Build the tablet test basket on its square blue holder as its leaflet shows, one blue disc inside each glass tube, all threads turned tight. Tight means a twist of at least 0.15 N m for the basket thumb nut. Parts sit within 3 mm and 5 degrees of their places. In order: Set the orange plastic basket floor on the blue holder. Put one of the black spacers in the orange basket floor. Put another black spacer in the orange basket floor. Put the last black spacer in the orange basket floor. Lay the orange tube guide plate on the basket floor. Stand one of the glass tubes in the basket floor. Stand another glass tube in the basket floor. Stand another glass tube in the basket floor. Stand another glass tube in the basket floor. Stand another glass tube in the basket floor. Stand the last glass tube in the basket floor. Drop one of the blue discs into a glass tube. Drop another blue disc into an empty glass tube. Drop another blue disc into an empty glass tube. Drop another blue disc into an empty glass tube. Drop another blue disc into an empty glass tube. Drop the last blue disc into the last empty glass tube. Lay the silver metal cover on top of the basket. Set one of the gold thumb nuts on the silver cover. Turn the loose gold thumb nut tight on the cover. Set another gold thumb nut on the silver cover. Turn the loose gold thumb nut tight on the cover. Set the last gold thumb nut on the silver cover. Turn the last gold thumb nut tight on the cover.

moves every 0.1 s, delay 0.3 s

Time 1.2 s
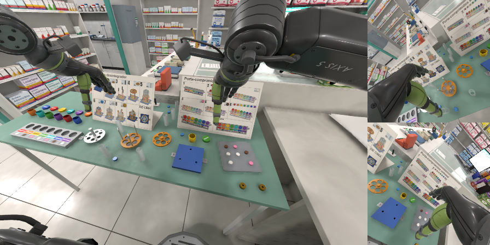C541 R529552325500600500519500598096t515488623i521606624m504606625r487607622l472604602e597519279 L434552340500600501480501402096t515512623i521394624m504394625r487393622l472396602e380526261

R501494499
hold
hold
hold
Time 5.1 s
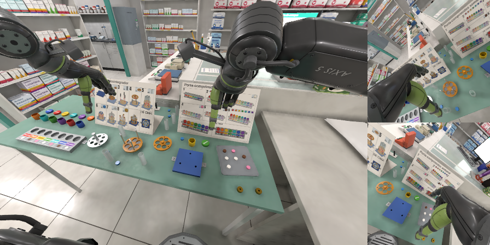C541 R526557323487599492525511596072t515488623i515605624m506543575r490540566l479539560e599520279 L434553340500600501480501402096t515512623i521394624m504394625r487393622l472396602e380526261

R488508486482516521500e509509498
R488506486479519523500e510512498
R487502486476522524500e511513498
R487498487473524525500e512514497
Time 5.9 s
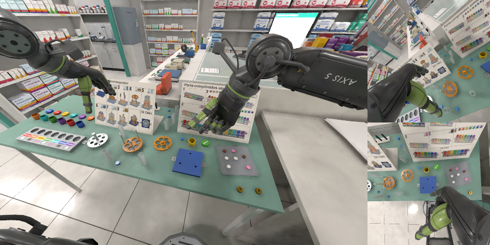C541 R513560312423556471538578551072t515488623i515605624m506543575r490540566l479539560e607528278 L434553340500600500480501402096t515512623i521394624m504394625r487393622l472396602e380526261

R497479506455533524500e514515492
R501478512451532524500e514518492
R505475518447532525500e513518492
R508473525446531525500e511514492
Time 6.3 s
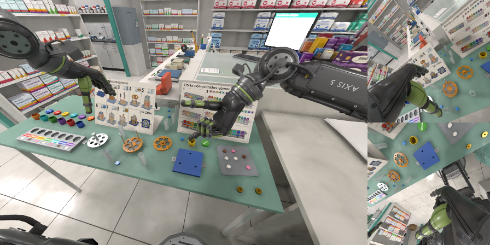C541 R508553312401512494513598484072t515488623i515605624m506543575r490540566l479539560e612534275 L434554340500600500480501402096t515512623i521394624m504394625r487393622l472396602e380526261

R513469533444531527500e510513492
R517466541443530530500e508514494
R520461546445528532500e505509496
R521459548451527533500e501502499
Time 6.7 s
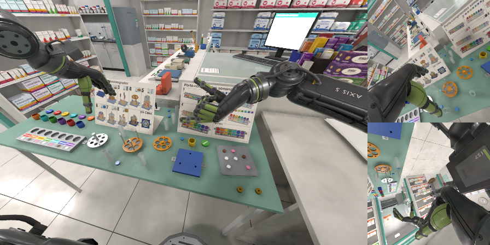C541 R510541324410490543459553426072t515488623i515605624m506543575r490540566l479539560e617540272 L434554340500600501480501402096t515512623i521394624m504394625r487393622l472396602e379526261

R522458547457526532500e499499501
R520460541464523529500
R519462537468521527500
R518467532470520526500
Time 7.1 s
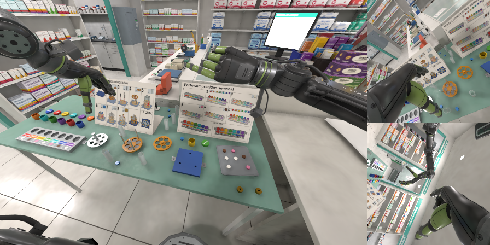C541 R519525345439504579425467443072t515488623i515605624m506543575r490540566l479539560e619543270 L434553340500600500480500402096t515512623i521394624m504394625r487393622l472396602e379526261

R517474526472518523500
R517481522473518521500
R516488517473517519500e490492508
R515497513472516518500
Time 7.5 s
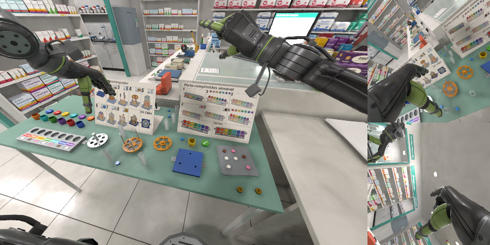C541 R528512362459526587438422494072t515488623i515605624m506543575r490540566l479539560e617540272 L434554340500600500480501402096t515512623i521394624m504394625r487393622l472396602e379526261

R513504509473516515500
R512510505473516512500
R511516501474515509500
R511520497474514506500
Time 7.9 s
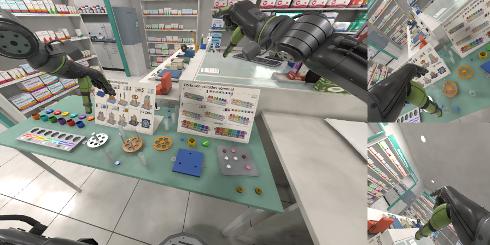C541 R535511369468551580466415541072t515488623i515605624m506543575r490540566l479539560e614536275 L434554340500600500480501402096t515512623i521394624m504394625r487393622l472396602e379526261

R511523493475513503500
R511524490476513501500
R512525487477512499500
R512523485478511497500
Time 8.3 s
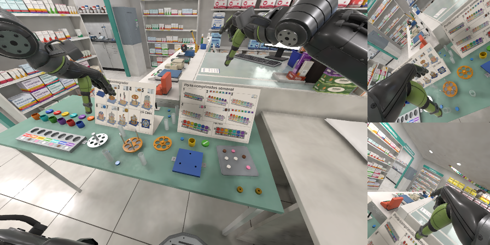C541 R540519369475576561489436576072t515488623i515605624m506543575r490540566l479539560e610531276 L434554340500600500480501402096t515512623i521394624m504394625r487393622l472396602e380526261

R512522484480510496500
R512519483482509496500
R512517482483508495500
R511515483484507495500
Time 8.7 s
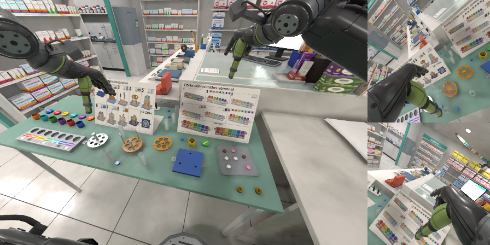C541 R545531363485592536504464593072t515488623i515605624m506543575r490540566l479539560e607526277 L434554340500600500480501402096t515512623i521394624m504394625r487393622l472396602e380526261

R510511484487506495500e494491500
R509508486489505496500e495491499
R508506487491504496500
R506505490493503497500
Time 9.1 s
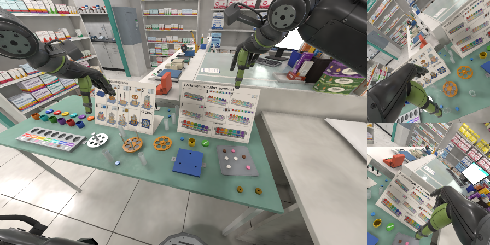C541 R550539355494599514513487598072t515488623i515605624m506543575r490540566l479539560e604524277 L434554340500600500480501402096t515512623i521394624m504394625r487393622l472396602e380526261

R504503492495502498500
R503501495
R502499497499501500500
hold
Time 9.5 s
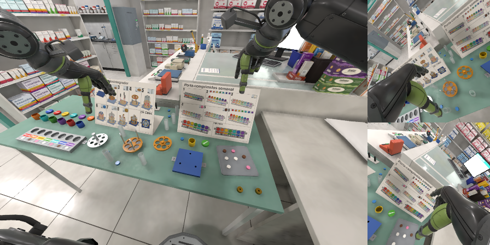C541 R553542350500600502518499598072t515488623i515605624m506543575r490540566l479539560e603521277 L434554340500600500480501402096t515512623i521394624m504394625r487393622l472396602e380526261

R501499499500500500500
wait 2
Li499500500m500505500r500501500
Li497500500m500529496r500518501l500505503
Li496500500m501553477r501547490l503533506
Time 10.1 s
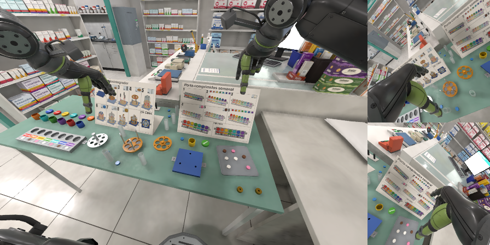C541 R553542350500600500519500598072t515488623i515605624m506543575r490540566l479539560e603521277 L434554340500600500480501402096t515512623i521394624m504394625r487393622l472396602e380526261

Li495500500m502552460r502562461l507560489
Lm502531456r502544450l507557460
Lm501511471r502518457l502529455
hold
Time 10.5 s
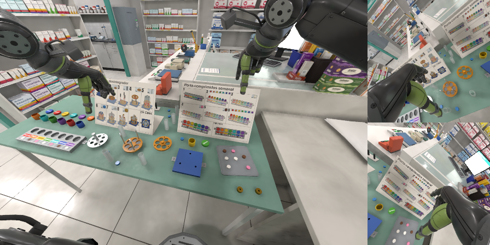C541 R553542350500600500519500598072t515488623i515605624m506543575r490540566l479539560e603521277 L434554340500600500480501402081t515512623i518395624m505437612r488428618l474417609e380526261

Ll500499489
Lr500500498l501500495
L500499499
L499499499
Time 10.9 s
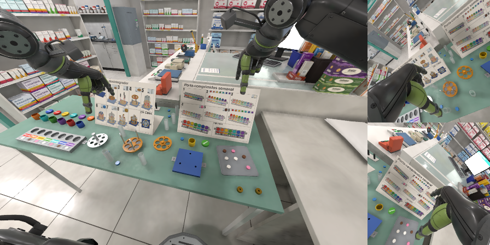C541 R553542350500600500519500598072t515488623i515605624m506543575r490540566l479539560e603521277 L434554340500600501480501402072t515512623i515395624m506457575r490460567l478461563e380526261

L496500498
L492501498500500499500e497505496
L489502498499500498500e497506495
L487502497499501498500e496508494
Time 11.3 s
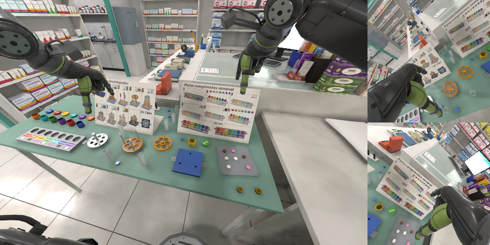C541 R553542350500600500519500598072t515488623i515605624m506543575r490540566l479539560e603521277 L434554340500600500480501402072t515512623i515395624m506457574r490460566l479461559e379527261

L485504497498502498500e495511495
L484506498498502498500e494513494
L484509498498503497500e494517495
L485510497498504496500e494519495
